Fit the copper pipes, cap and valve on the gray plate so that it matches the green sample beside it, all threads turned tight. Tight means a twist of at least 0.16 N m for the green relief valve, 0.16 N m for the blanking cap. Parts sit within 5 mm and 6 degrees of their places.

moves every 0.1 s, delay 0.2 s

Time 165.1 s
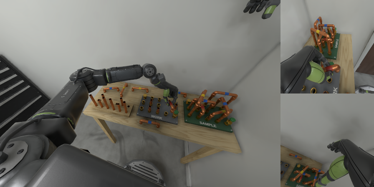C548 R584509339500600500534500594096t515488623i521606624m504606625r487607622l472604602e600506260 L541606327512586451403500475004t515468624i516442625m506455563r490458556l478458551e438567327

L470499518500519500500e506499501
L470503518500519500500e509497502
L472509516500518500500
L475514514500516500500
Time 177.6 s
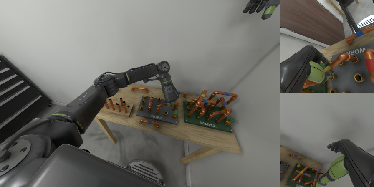C548 R584509339500600500534500594096t515488623i521606624m504606625r487607622l472604602e600507260 L543618334527596507480499598004t517468624i517441626m507455563r490457556l478458551e461573326

L499503499
L499501499
hold
hold
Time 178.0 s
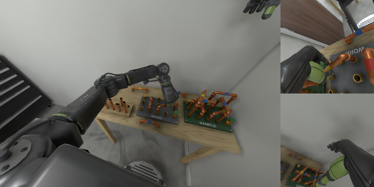C548 R584509339500600500534500594096t515488623i521606624m504606625r487607622l472604602e600507260 L543620334527596507480499598004t516468624i517442626m507455563r490457556l478458551e461574325

Lt500493498i500507497
Lt501500500i500501500
Lt500502500i500498500
Lt500504500i500496500
L499493499t500509500i500489499m500500502r500501502l500501501e500495501
L499487499t499508500i499490499m500503504r500504504l501502505e500491502
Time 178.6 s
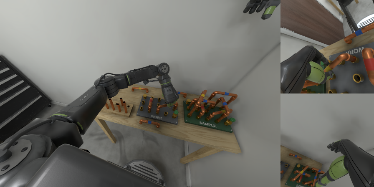C548 R584509339500600500534500594096t515488623i521606624m504606625r487607622l472604602e600507260 L543620334527596507480499598006t516469624i517440626m507455563r490457556l478458551e461574325

L499486499t499503500i499494500m500502507r500501505l500501503
L498489499i499499500m500501507r500501503l501501505
L498493499m500499506r500499504l501501504
L499497499m500499504
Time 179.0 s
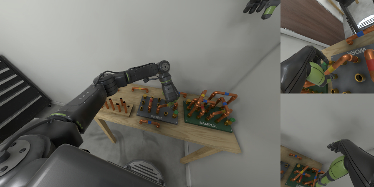C548 R584509339500600500534500594096t515488623i521606624m504606625r487607622l472604602e600507260 L543617334527596507480499598018t516477624i516430625m507458567r490459559l478460554e461571326

Lr500499503l500501502
Lr500500502
Ll500500501
Lt500504501i500495502m499500505r500501501
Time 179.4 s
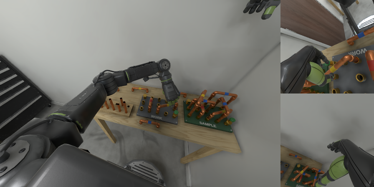C548 R584509339500600500534500594096t515488623i521606624m504606625r487607622l472604602e600507260 L543615334527596507480499598017t515476624i515430625m507457574r490459565l478461559e461571326

Lt499515502i502484502m499495523r500501501
Lt500527501i505473501m498472544
Lt500530498i506475498m498449543
Lt501521496i506481496m500446525
Lm503466506
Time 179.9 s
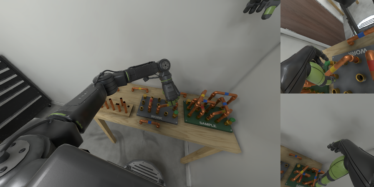C548 R584509339500600500534500594096t515488623i521606624m504606625r487607622l472604602e600507260 L543615334527596507480499598057t515497626i519407628m504442611r490460566l478461559e461571326

Lt500504499m502483500
hold
hold
hold
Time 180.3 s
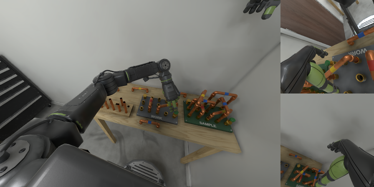C548 R584509339500600500534500594096t515488623i521606624m504606625r487607622l472604602e600507260 L543615334527596507480499598096t515512623i523399626m506397625r490460566l478461559e461571326

L492490500500498500500t500495502i501503500m500506500
L484481501500495501500t500489502i501509500m500512500
L472478504499491503500t500488501m500511500
L462479505498488504500t500489500i500505498m500511500
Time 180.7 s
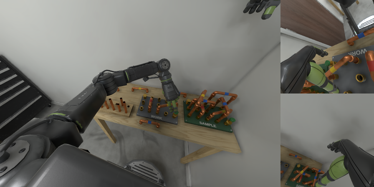C548 R584509339500600500534500594096t515488623i521606624m504606625r487607622l472604602e600507260 L541613334526596507477499597095t515510624i523402627m506397625r490460566l478461559e457569327

L457482506497486504500i500507499m500512500e458492501
L456486506497486503500i500511500m500512500e458492499
L456489506497486504500t500497498i500512500m500512500e459493496
L456490506496485504500t500491500i500512500m500512500
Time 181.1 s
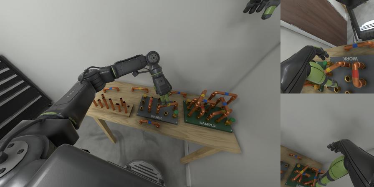C548 R584509339500600500534500594096t515488623i521606624m504606625r487607622l472604602e600507260 L527605336520598509462500593071t515496626i524410625m506411626r490460566l478461559e444567328

L456492507496485504500t500488500i500512500m500512500
L456495507496486504500t500489500i500505500m500505500
L456497507496486503500t500490500i500505500m500504500
L456498507496485503500t500501500i500502500
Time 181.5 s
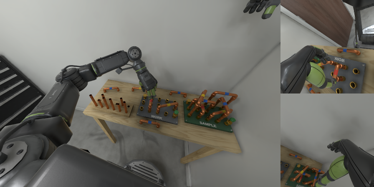C548 R584509339500600500534500594096t515488623i521606624m504606625r487607622l472604602e600506260 L505601340512599507440502580043t515486625i524428626m506428626r490460566l478461559e421564323

L455500507496485503500t500497499i500505499m500505499r500500499l501500499e466495483
L456503507496486503500t500495500i500501500m500501500r500500501l501500500e467494481
L457508507496486503500t500495500r500500501
L460513506496487502500t500496500
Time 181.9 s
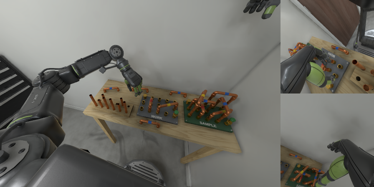C548 R584509339500600500534500594096t515488623i521606624m504606625r487607622l472604602e600506260 L485601343507600503424503565034t515481624i524432625m506432625r490460565l479461559e405563315

L469520504497490502500
L479525503498493501500
L490523501499496501500
L498518499
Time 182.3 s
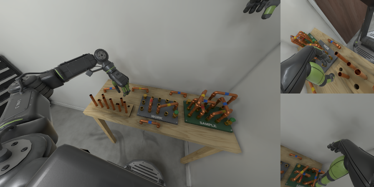C548 R584509339500600500534500594096t515488623i521606624m504606625r487607622l472604602e601507260 L471607345504600499414504551031t515477624i524431626m506431626r490460566l479461559e398563309

L501509499500500500500
L501502499
hold
hold
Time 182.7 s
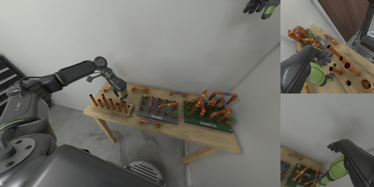C548 R584509340500600500534500594096t515488623i521606624m504606625r487607622l472604602e600507260 L468615346503600497412504548030t515476624i524431626m506431626r490460566l479461559e396566307

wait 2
L502498499
hold
L502498498
L501498498
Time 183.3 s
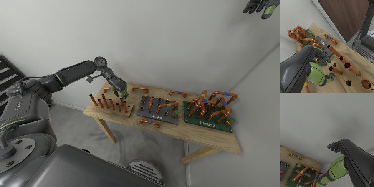C548 R584509339500600500534500594096t515488623i521606624m504606625r487607622l472604602e600507260 L468615346504600498412504548030t515476624i524431626m506431626r490460566l479461559e397566307

hold
hold
L500508499t500496500i500506500m500505500
L500517498500500501500
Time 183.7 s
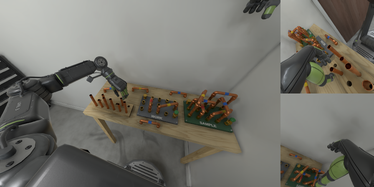C548 R584509339500600500534500594096t515488623i521606624m504606625r487607622l472604602e600507260 L468615346504600498412504548030t515476624i524431626m506431626r490460566l479461559e397566307

L501517498t500496500i500506500m500506500
L501511499t499496500i500506500m500506500
L501505499i500506500m500506500
Lt500496500i500506499m500506499
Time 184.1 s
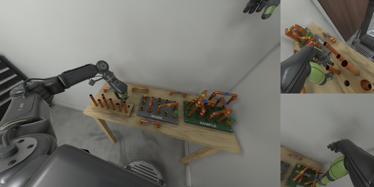C548 R584509339500600500534500594096t515488623i521606624m504606625r487607622l472604602e600507260 L468622346503600497412504548018t515471624i524438626m506438626r490460566l479461559e397568307

L500499498t500496500i500506499m500506499
Lt500496500i500506500m500505500
Lt500501500i499500500m500502500
Lt501493498i499502499m500501499r500500499
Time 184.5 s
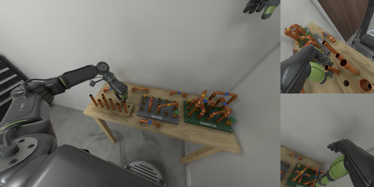C548 R584509339500600500534500594096t515488623i521606624m504606625r487607622l472604602e600507260 L468622345503600498412504548010t515469625i524444625m506444625r490460566l479461559e397568307

Lt502486496i498504497m500504497r500500497l500500498
Lt502484495i499507497m500505497
Lt501489497i499506498m500505498r500500497l501500497
Lr500500497
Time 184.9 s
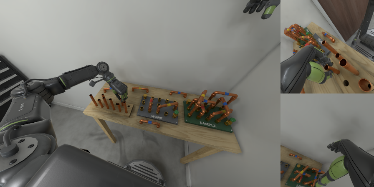C548 R584509339500600500534500594096t515488623i521606624m504606625r487607622l472604602e600507260 L468622345503600498412504548008t515467624i524444625m506445625r490460564l479461558e397568307

Lr500500497l501500498
Lm500505497r500500497l500500498
L501497499
L501488499r500500497l500500498
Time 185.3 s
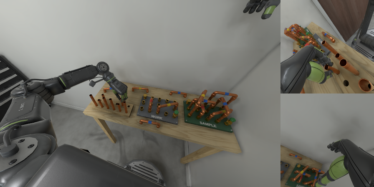C548 R584509339500600500534500594096t515488623i521606624m504606625r487607622l472604602e600507260 L468622345503600498412504548008t515467624i524444625m506445625r490460561l479461555e397568307

L502478499
L509476500r500499498l500499498e505490507
L519479501e512493512
L533483503
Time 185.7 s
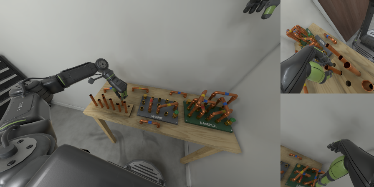C548 R584509339500600500534500594096t515488623i521606624m504606625r487607622l472604602e601506260 L469616346503600498412504548008t515467624i524444625m507444625r491460558l479461553e397567307

L545488505r499499499l500499499
L550492506
L550495505
L546497504r500499499l500499499
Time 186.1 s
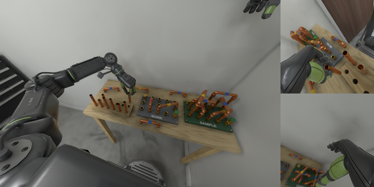C548 R584509340500600500534500594096t515488623i521606624m504606625r487607622l472604602e600506260 L485610348503600497412504548008t515467624i524444625m507444625r490459557l478459552e406566314

L540500504e534500515
L528504502t501489497r500498499e525500510
L516505501t501488496i498507497
L507504500500501499500t501487496m499506497
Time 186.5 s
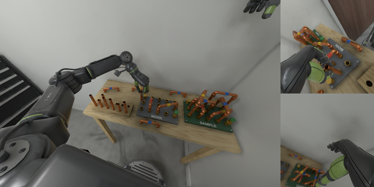C548 R584509339500600500534500594096t515488623i521606624m504606625r487607622l472604602e600506260 L503610351502600497412503548008t515467624i524444625m507444625r490458556l478458551e421567322

hold
hold
hold
hold
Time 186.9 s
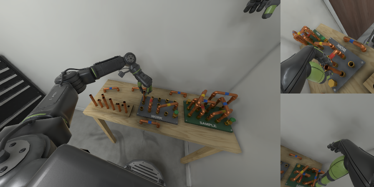C548 R584509339500600500534500594096t515488623i521606624m504606625r487607622l472604602e600506260 L506612351503600497413504549007t515467624i524444625m506445625r490457556l478458551e425568324

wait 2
L499499499t502486495i498508497
Lm500506497
hold
Lt502485495m500507497
hold
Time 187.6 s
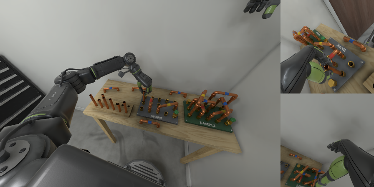C548 R584509339500600500534500594096t515488623i521606624m504606625r487607622l472604602e600506260 L506612351503600497413504549007t515466624i524444625m506445625r490457556l478458551e425568323

L499499498
L497500497
L497502497
L499503499
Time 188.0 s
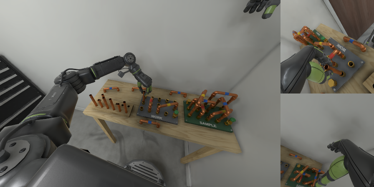C548 R584509339500600500534500594096t515488623i521606624m504606625r487607622l472604602e600506260 L506612351503600497413504549007t515466624i524444625m506445625r490457556l478458551e425568323

L500504499
L500505499
L500505499
L500504499
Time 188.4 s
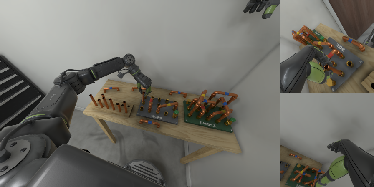C548 R584509339500600500534500594096t515488623i521606624m504606625r487607622l472604602e600506260 L505614351503600497413504549007t515466624i524444625m506445625r490457556l478458551e424568323

L500504499
L500504499
L500504498
L500504498
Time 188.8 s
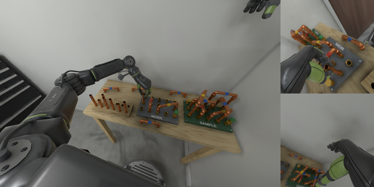C548 R584509339500600500534500594096t515488623i521606624m504606625r487607622l472604602e600506260 L505616351503600497413504549007t515466624i524444625m506445625r490457556l478458551e424570323

L499505499
L499505499
L500503498
hold
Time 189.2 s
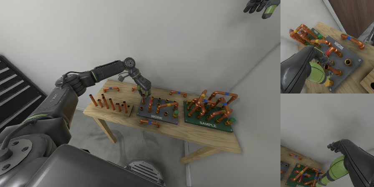C548 R584509339500600500534500594096t515488623i521606624m504606625r487607622l472604602e600506260 L505619351503600497413504549007t515467624i524444625m506445625r490457556l478458551e424571323

L500499499t501488496i499507497m499506497
hold
hold
Lt501494499i499503499m500503499
